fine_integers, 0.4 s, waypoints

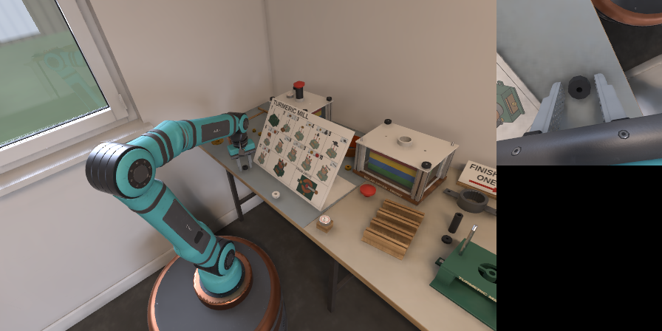R 355 199 15, 0 0 -100, -98 21 0, 37. Base. Camera -32 -697 754, 33 73 -60, 85 -51 -15
35491,19869,1479,-19784,24399,9,3722,0,0,0

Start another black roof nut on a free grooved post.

35466,19843,1476,-19781,24397,11,2597,-8,-22,1
